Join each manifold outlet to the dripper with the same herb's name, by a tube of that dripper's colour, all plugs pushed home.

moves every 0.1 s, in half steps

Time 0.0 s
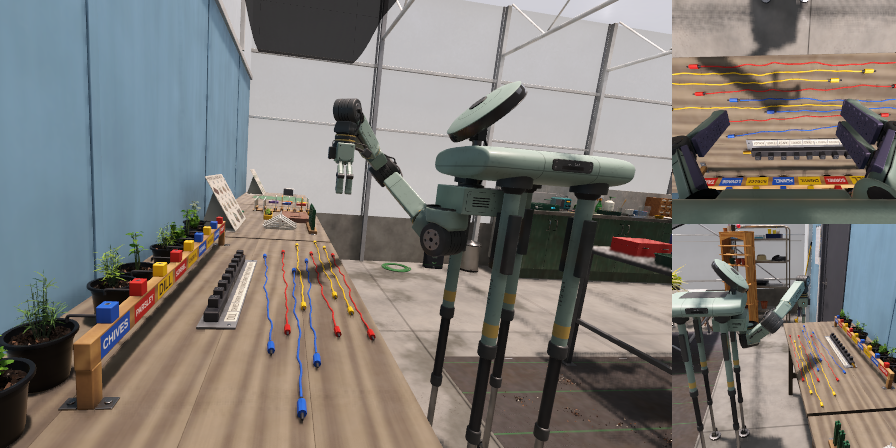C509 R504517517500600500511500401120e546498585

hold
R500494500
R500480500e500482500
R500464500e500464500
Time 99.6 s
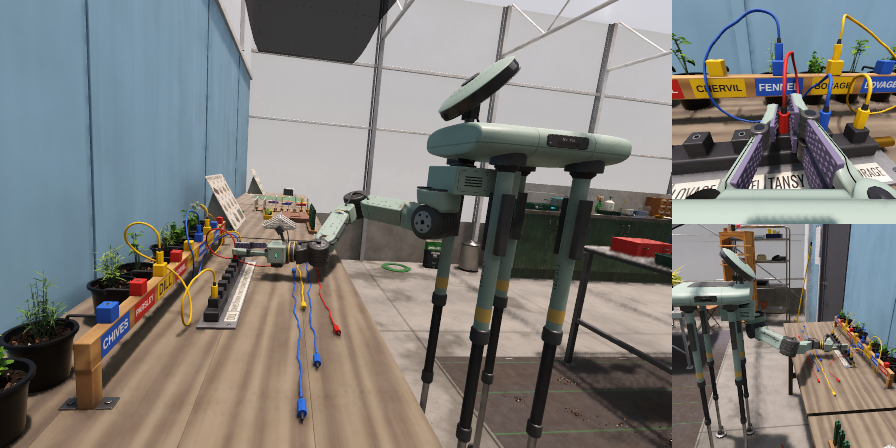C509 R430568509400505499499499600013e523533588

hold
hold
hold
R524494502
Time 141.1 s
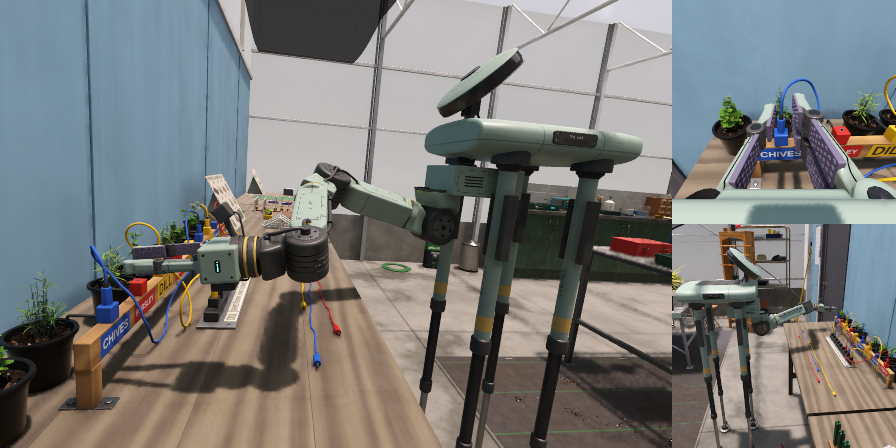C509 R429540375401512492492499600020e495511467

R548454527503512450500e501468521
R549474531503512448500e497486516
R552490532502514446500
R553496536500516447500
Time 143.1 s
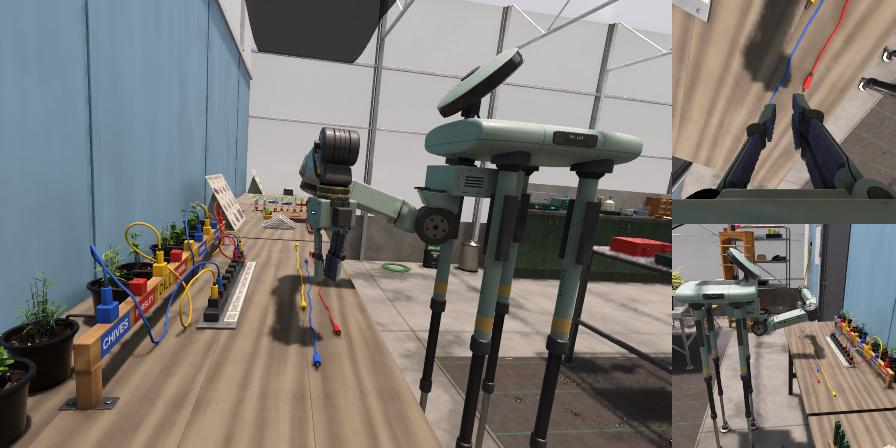C509 R499552417498600500586501552019e488508503

R551566535494554494500
R541578530496548495500e495526538
R529580521497534497500e496526529
R514566510499518498500e495524515
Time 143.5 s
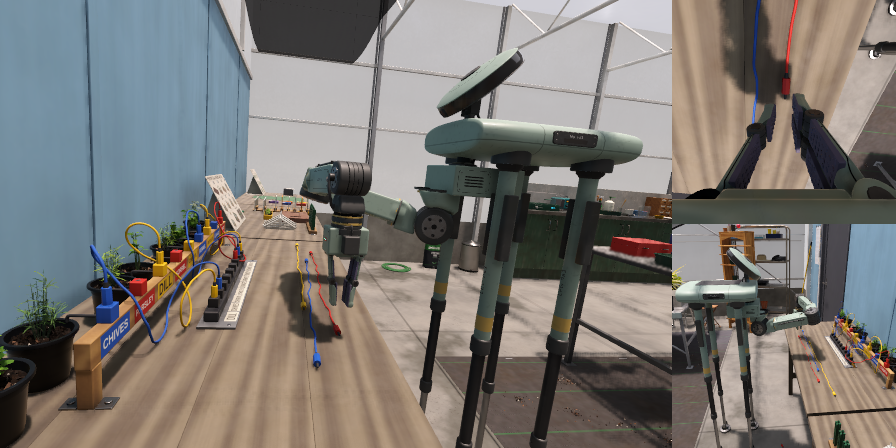C509 R506565422500600497596501526019e487513512

R505540502
R500514500500502500500
hold
hold
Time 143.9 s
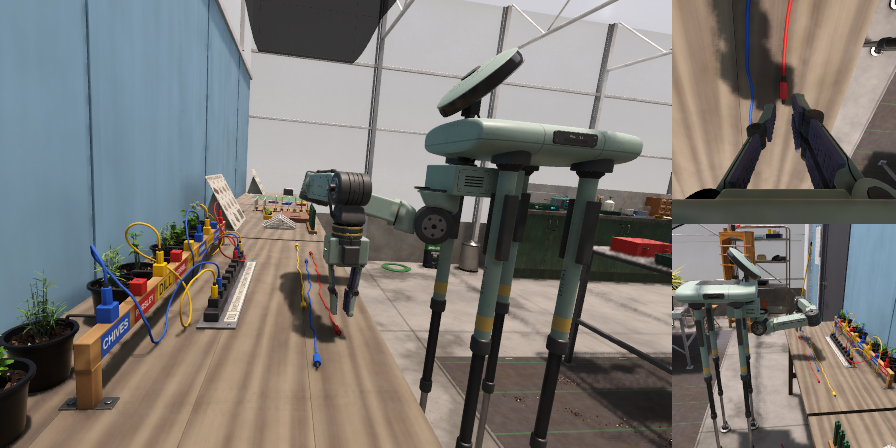C509 R507570423500600497597500523019e486516512

R492534524500502500500
R487564545500504500500
R489564540
R497538514e500516517
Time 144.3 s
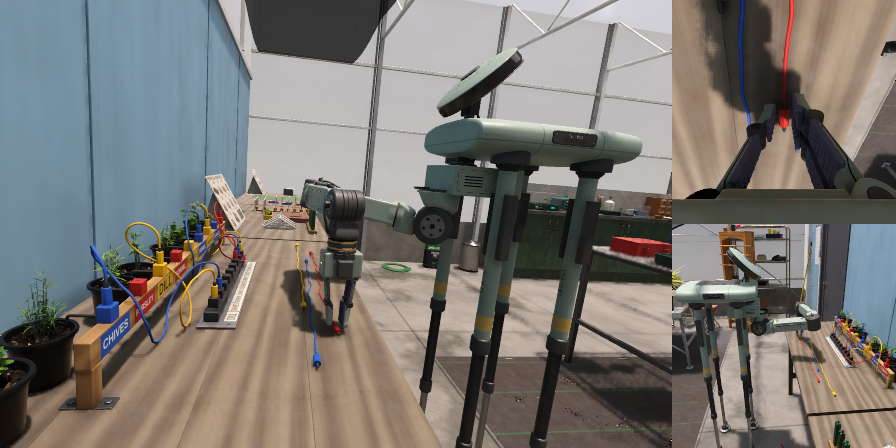C509 R505579429501600497598500521019e486521519

R500522500e500502500
R500514500
hold
hold
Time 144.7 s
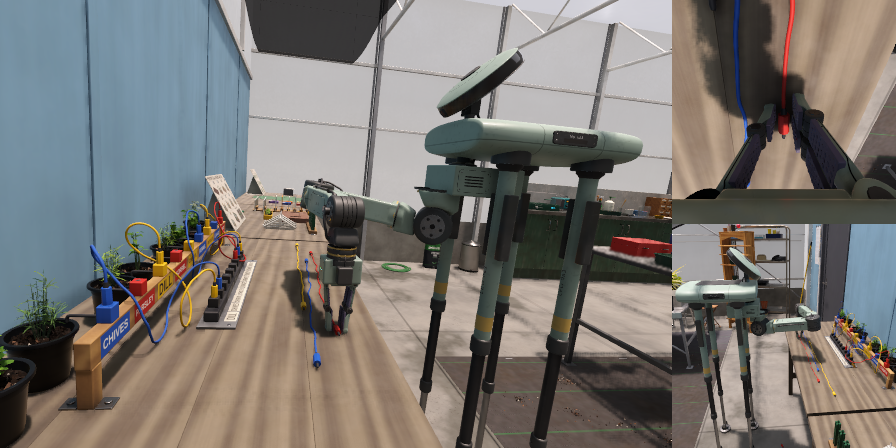C509 R505583429500600497598500522019e486522519

hold
R499500498500500500481
hold
R500500500
hold
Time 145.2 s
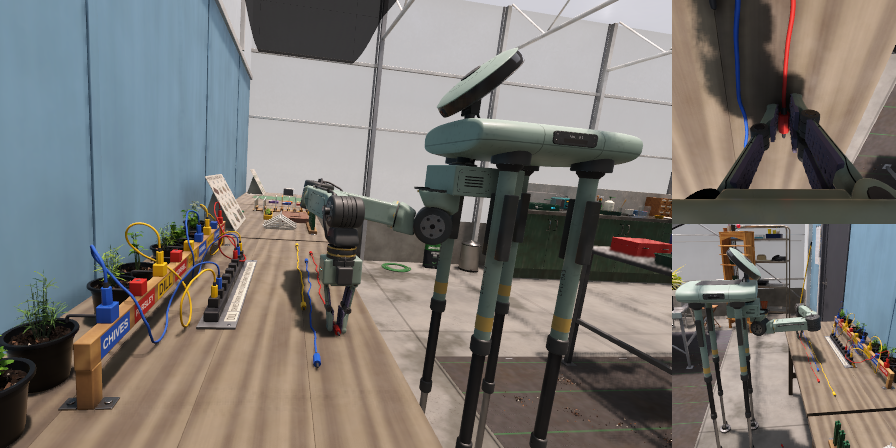C509 R505583429500600497598500522013e486522519

hold
hold
hold
hold
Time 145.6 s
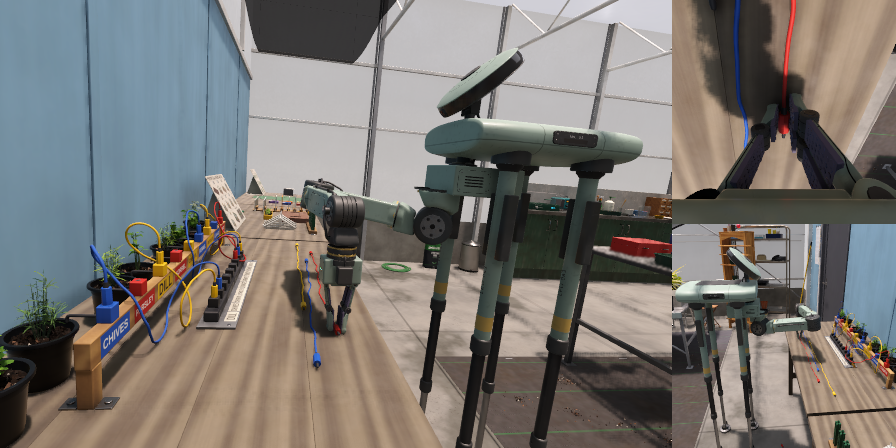C509 R505583429500600497598500522012e486522519

hold
hold
R498472501502498499500
R495440504502492499500
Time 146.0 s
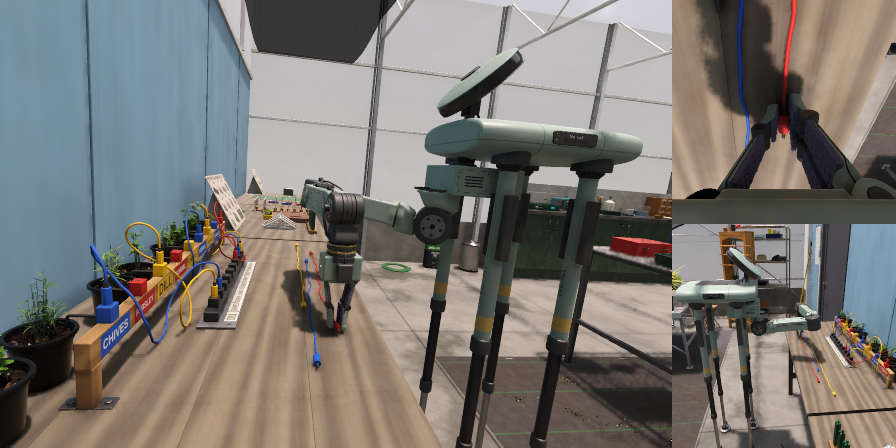C509 R505579429501600498597500523012e486521519

R486408514507478502500
R475396526510464505500e512446504
R463400539515454507500e513448508
R452416549518450508500e516452520
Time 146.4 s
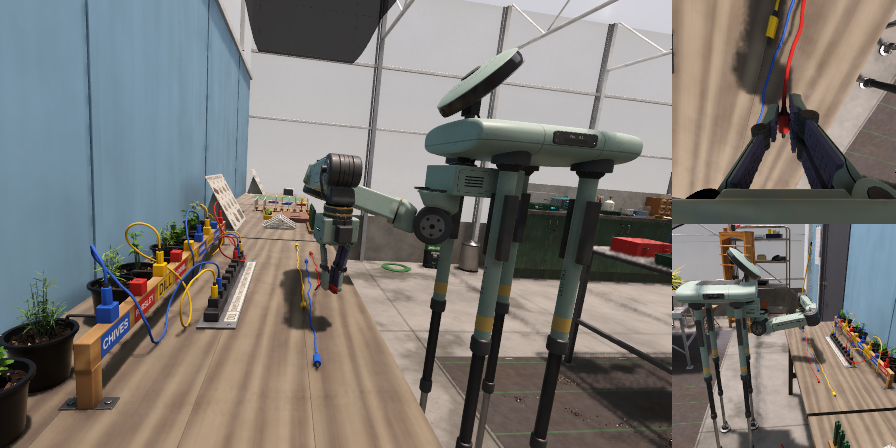C509 R500559435497600505588501547012e488512520

R438432558519448512500e525440534
R427440569520450514500e531438544
R420446578520452520500e529458551
R411452583521456524500e527476556
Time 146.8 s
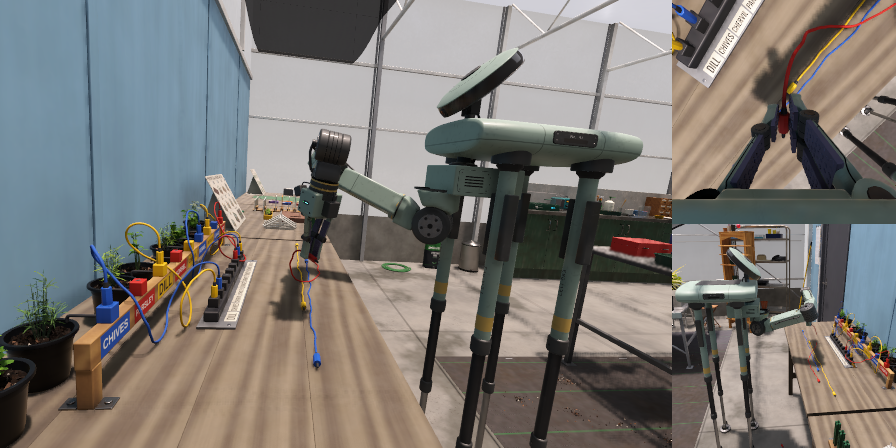C509 R485547450482597515566501575012e494502529

R405458590524460530500e531480561
R401462591524464536500e537480567
R405468590524468542500e540482570
R407474585523472545500e544486569
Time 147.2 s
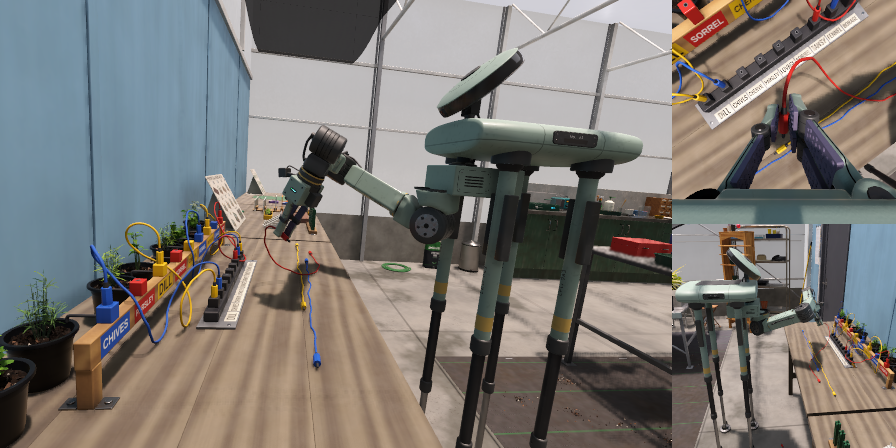C509 R465540469455586523546500589012e501498542

R413482578523476547500e542496568
R421490569520478550500e536514566
R427496563516478551500
R435504555515478552500
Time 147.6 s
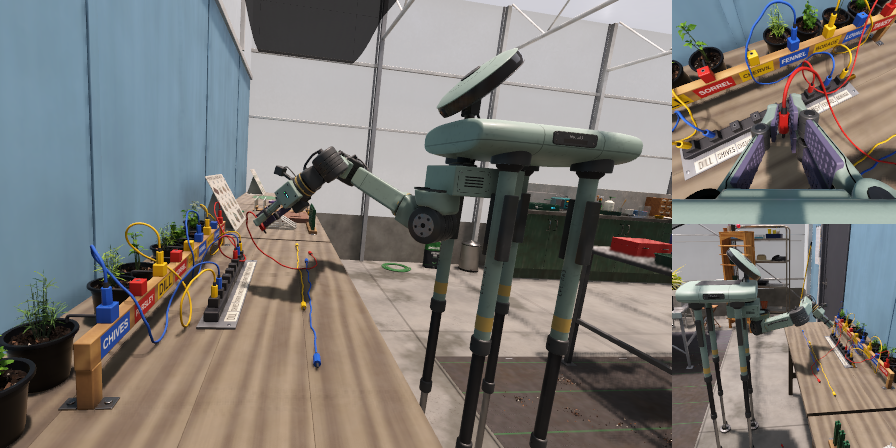C509 R451538482429566525534500594012e510500555

R439510550515478552500
R447518541513480553500
R449530535508478552500
R454546532506478553500
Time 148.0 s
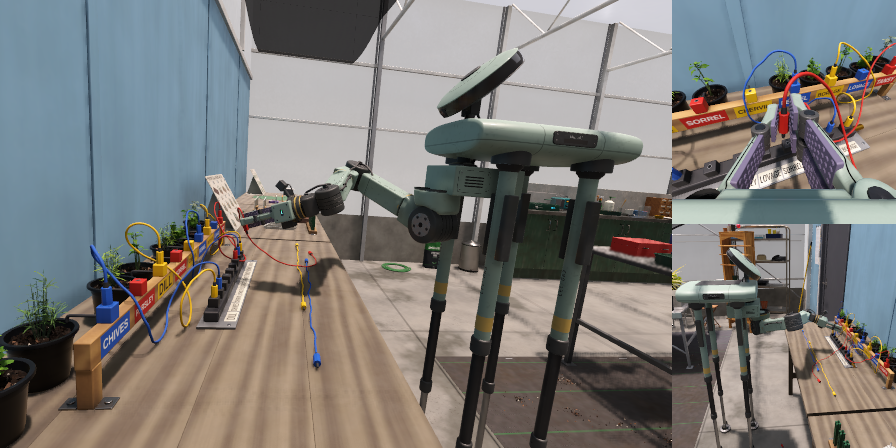C509 R440541492408533519520500598012e518504566

R458570526504478547500
R464592517503478544500
R475592507502484529500
R487580500501490515500
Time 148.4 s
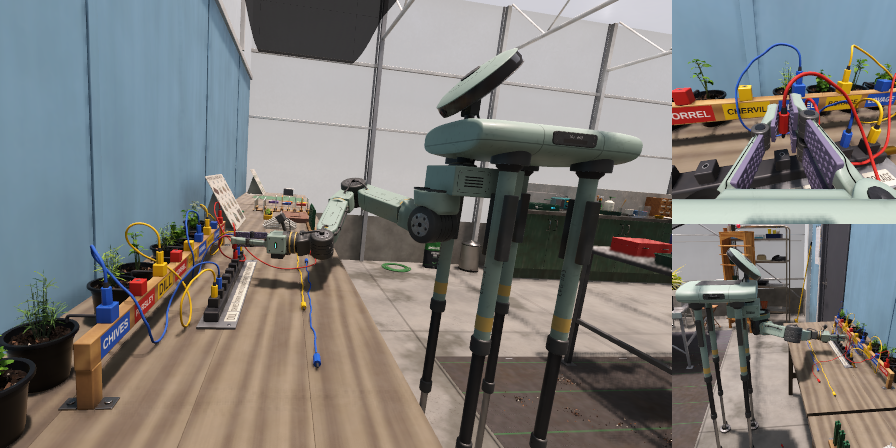C509 R432556496400504507507499600012e518520572

R496546495
R501518496
hold
hold
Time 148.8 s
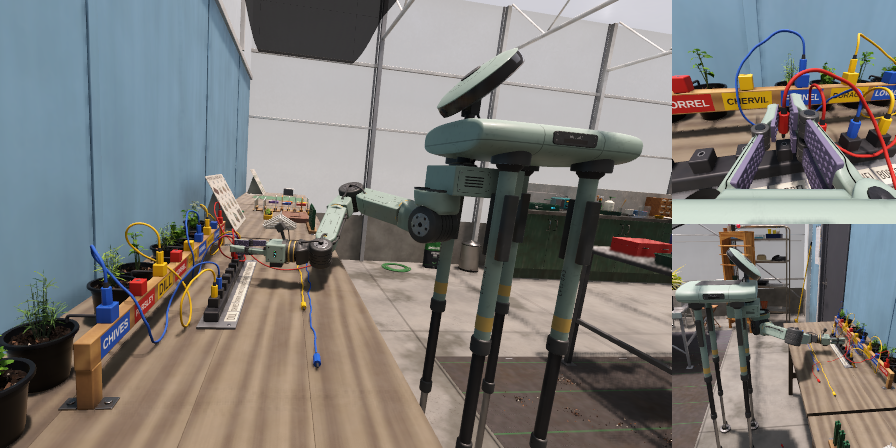C509 R432562496400503505505499600012e517525572

hold
hold
hold
hold
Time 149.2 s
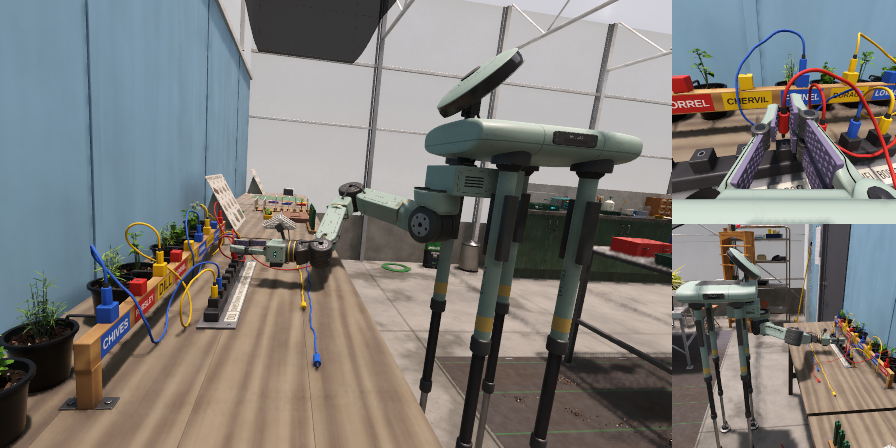C509 R432562496400503505505500600012e517525572

hold
hold
hold
hold
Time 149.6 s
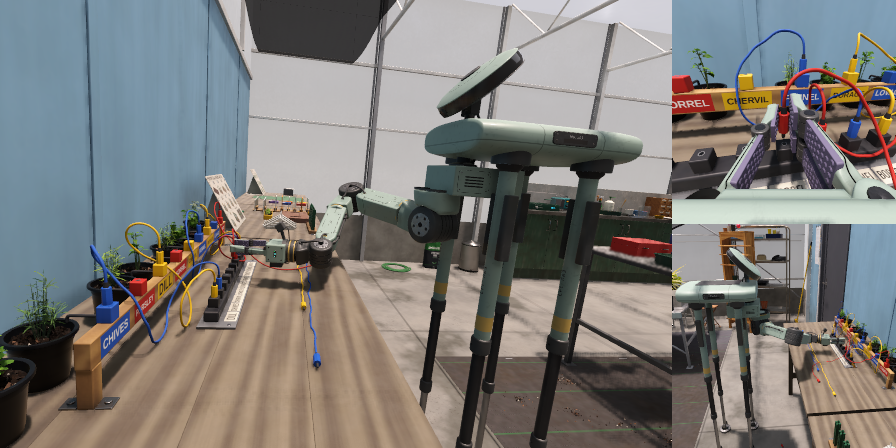C509 R432562496400503505505500600012e517525572

hold
hold
hold
hold
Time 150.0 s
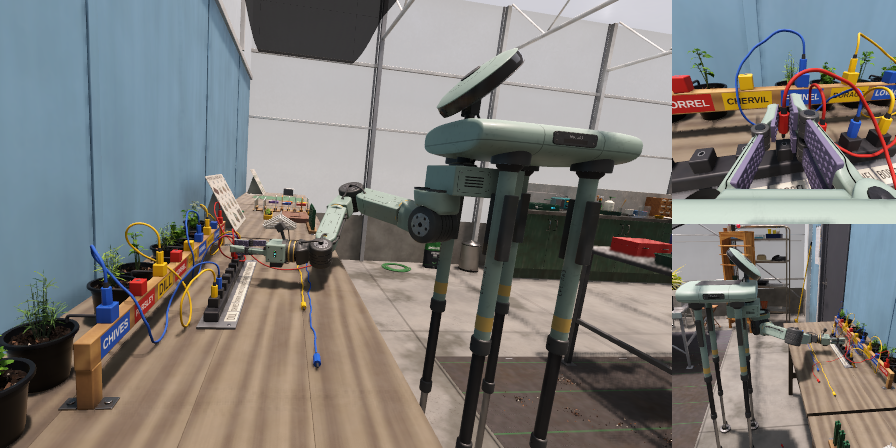C509 R432562496400503505505500600012e517525572

hold
hold
R497506503499500498500
R495514504501500497500
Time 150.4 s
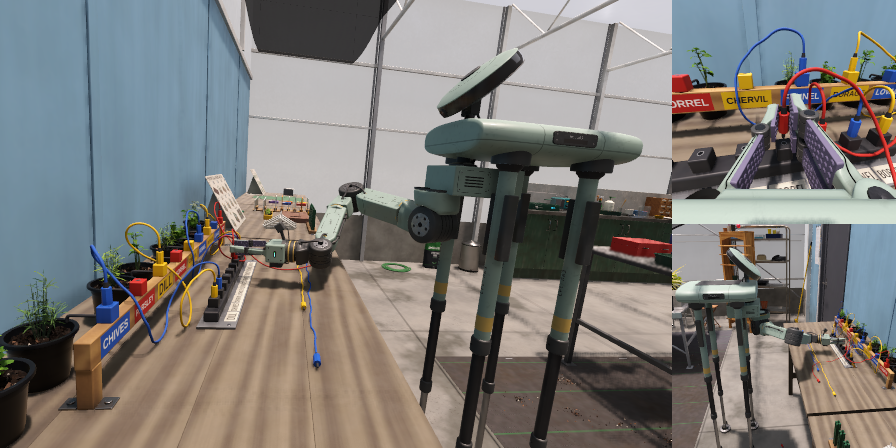C509 R431563496400503505505500600012e517525572

R496518501
R499520498
R500522500
R500528500
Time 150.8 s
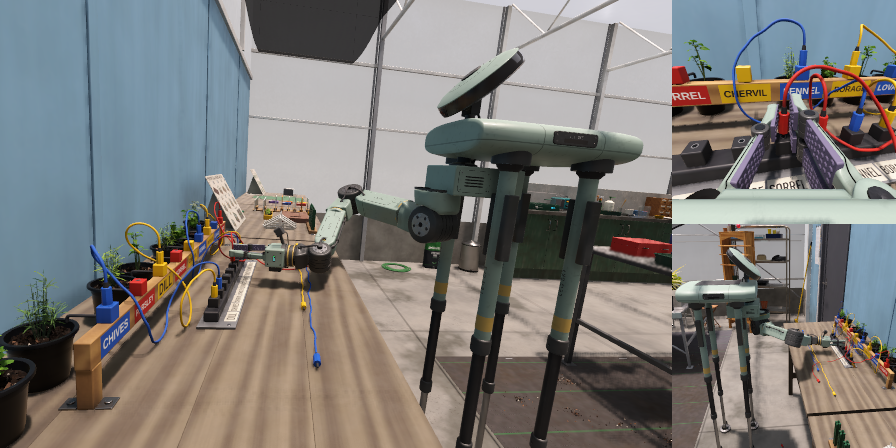C509 R431566496400503505505499600012e516527572

R500530500
R500532500
R498536501
R498538501
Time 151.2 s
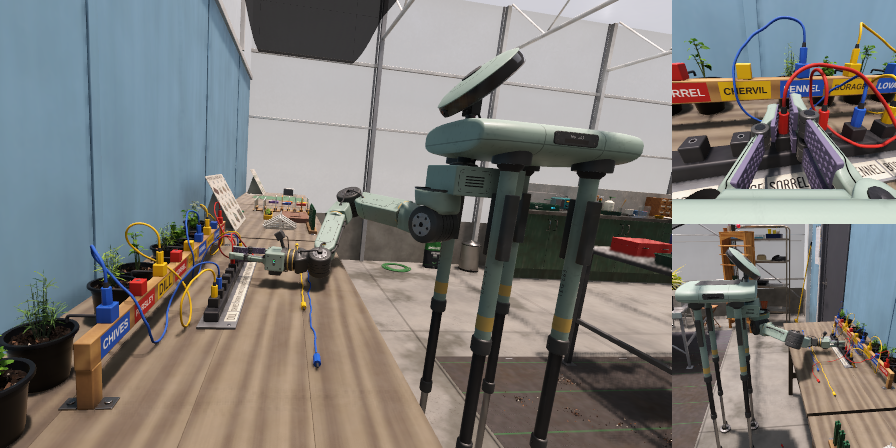C509 R431568496400500505505499600012e515530571

R498536501
R498538501
hold
hold
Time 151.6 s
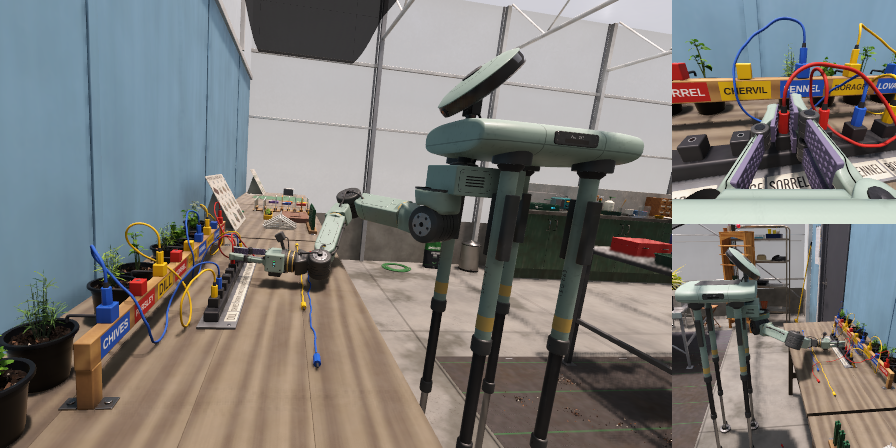C509 R431568496400498505505499600012e515531571

hold
hold
R498526501
R498516501
